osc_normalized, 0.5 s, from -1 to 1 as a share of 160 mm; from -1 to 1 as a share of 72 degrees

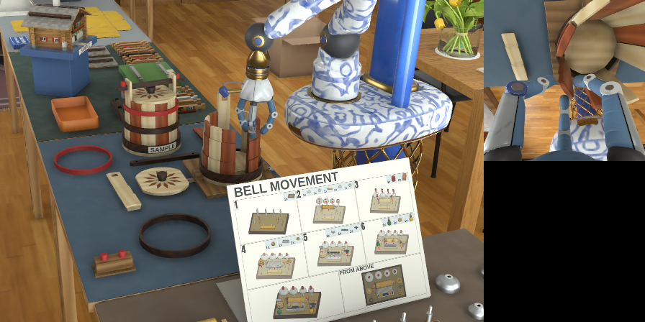R 390 71 165, 1 1 -100, -68 -73 -1, 34, tips 0 -25 147, 22 13 146, -22 13 147. Base. Camera 1337 1449 899, -50 -75 -44, -84 53 4

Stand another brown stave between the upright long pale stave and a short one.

[0.000, 0.000, 0.000, 0.000, 0.000, 0.000, 0.87, 0.000, 0.078, 0.001, -0.056, -0.030, 0.002, 0.068, -0.039, 0.001, 0.000, 0.000, 0.000]
